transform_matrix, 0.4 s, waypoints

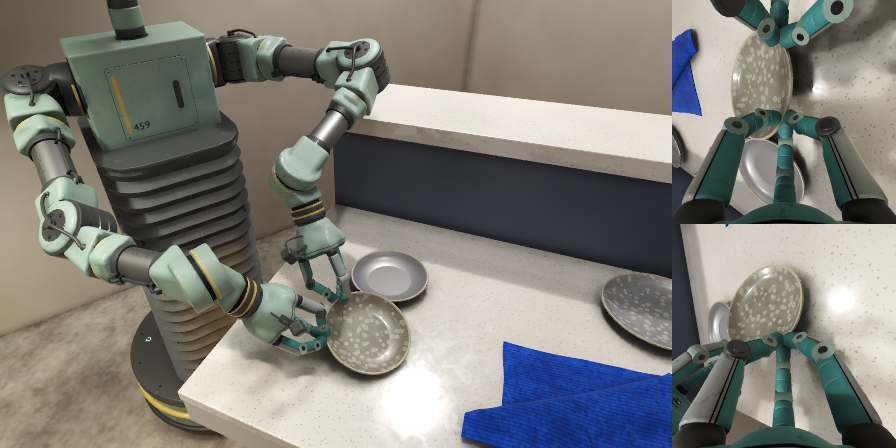R 678 64 63, 18 65 -74, -20 -71 -67, 0, tips 0 -9 147, 6 3 148, -6 3 148. L 619 139 62, 52 2 -85, -39 -88 -26, 0, tips 0 6 146, 7 -8 146, -6 -1 147. Camera 1131 -164 653, -70 42 -58, 53 85 -3
right matrix: 0.963 -0.200 0.182 0.678 -0.270 -0.714 0.646 0.064 0.001 -0.671 -0.742 0.063; gripper: 0.000; thumb: 0.000 -0.009 0.147; index: 0.006 0.003 0.148; middle: -0.006 0.003 0.148
left matrix: 0.755 -0.393 0.524 0.619 -0.473 -0.881 0.022 0.139 0.453 -0.264 -0.851 0.062; gripper: 0.000; thumb: 0.000 0.006 0.146; index: 0.007 -0.008 0.146; middle: -0.006 -0.001 0.147

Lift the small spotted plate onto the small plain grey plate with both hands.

right matrix: 0.972 -0.167 0.168 0.676 -0.237 -0.688 0.686 0.053 0.001 -0.706 -0.708 0.057; gripper: 0.024; thumb: 0.000 -0.020 0.147; index: 0.017 0.010 0.146; middle: -0.018 0.010 0.146
left matrix: 0.754 -0.392 0.526 0.619 -0.473 -0.881 0.022 0.139 0.455 -0.266 -0.850 0.039; gripper: 0.021; thumb: 0.000 -0.012 0.135; index: -0.011 0.009 0.131; middle: 0.019 0.011 0.128
